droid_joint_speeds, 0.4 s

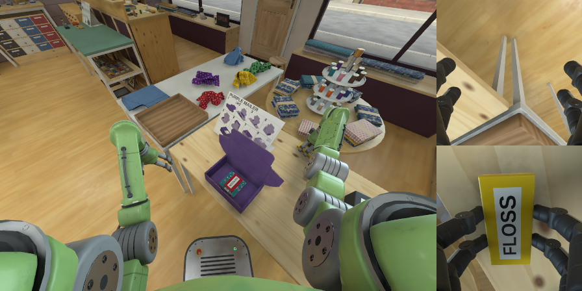R joints 37 41 23 33 140 119 -11, 552 -547 39, 0 0 -100, -41 91 0, 46, tips 18 -31 146, 18 30 146, -18 31 146, -18 -31 146. L joints 10 -34 91 64 65 -153 -35, 450 255 132, 10 0 -100, 0 100 0, 117, tips 19 67 147, 18 -66 147, -18 -66 147, -18 67 147. Torso joints 675. Base. Camera 108 -7 714, 61 -4 -79, -7 -100 0

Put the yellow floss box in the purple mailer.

[0.00, -0.02, 0.39, -0.06, -0.32, 0.52, -0.32, 0.75, 0.000, 0.000, 0.000, 0.000, 0.000, 0.000, 0.000, 0.000, 0.000, 0.000, 0.000, 0.000, 0.00, 0.00, 0.00, 0.00, 0.00, 0.00, 0.00, 0.07, 0.000, 0.000, 0.000, 0.000, 0.000, 0.000, 0.000, 0.000, 0.000, 0.000, 0.000, 0.000, 0.000, 0.000, 0.000, 0.000]
